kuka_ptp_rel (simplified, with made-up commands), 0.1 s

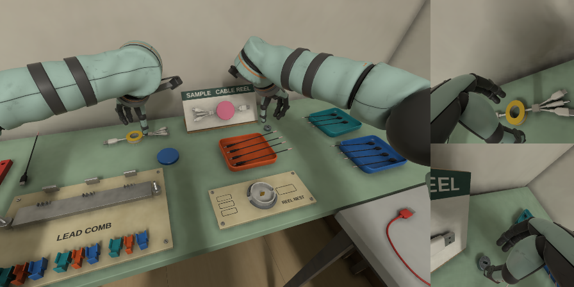R joints 120 40 -94 53 -143 113 -115, 745 -207 43, 0 0 -100, 43 -90 0, 34, tips 12 16 104, 18 63 105, 3 63 105. L joints 115 46 -79 76 103 -119 139, 706 154 52, 0 0 -100, -69 -72 0, 57, tips 12 -4 104, 18 -74 105, 3 -74 105. Torso joints 78. Base. Camera 289 -7 366, 73 -7 -68, -7 -100 3

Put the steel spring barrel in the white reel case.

R: PTP_REL {A1 -0.07, A2 -0.02, A3 0.00, A4 -0.05, A5 0.00, A6 -0.08, A7 0.03}
R: GRIP(34.5)
L: PTP_REL {A1 -0.32, A2 0.14, A3 0.10, A4 -0.74, A5 -0.43, A6 0.40, A7 -0.49}
L: GRIP(57.7)
